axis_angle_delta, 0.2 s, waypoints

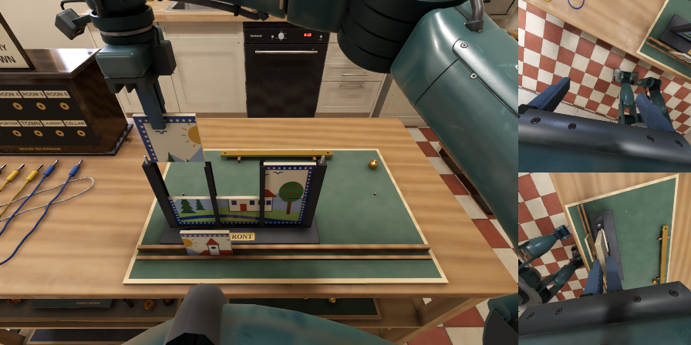R 480 77 1113, 0 -1 -100, 98 -19 1, 7. L 316 373 1135, 0 0 -100, 0 -100 0, 110. Base. Head -11 45. Camera 109 -16 1337, 69 -14 -71, -19 -98 0

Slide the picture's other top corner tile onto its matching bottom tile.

right position: 0.0 0.0 -0.5; rotation: -0.98 -0.13 -0.16 0.1; gripper: 0.0
left position: 0.0 0.0 0.0
base: 0.0 0.0 0.0
head: 0.1 0.0
